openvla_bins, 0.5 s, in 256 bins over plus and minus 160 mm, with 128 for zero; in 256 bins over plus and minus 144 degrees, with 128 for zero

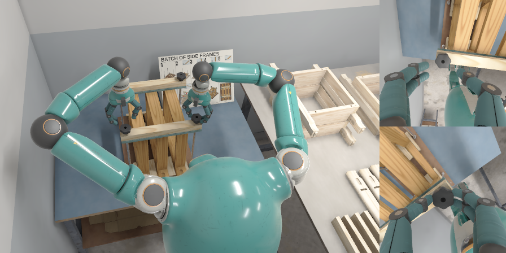R 28 -40 1326, -7 65 76, 93 31 -18, 35, tips 0 -27 145, 12 25 146, -12 26 146. L -244 -33 1221, -7 65 76, 94 -20 26, 53, tips 0 36 145, 12 -34 146, -12 -35 146. Base. Camera 1360, 7 -65 -76

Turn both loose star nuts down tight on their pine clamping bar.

128 128 128 128 128 128 42 128 128 128 128 128 128 128 128 128 127 138 139 129 127 126 108 128 128 128 128 128 128 128 128 128 128 128 128
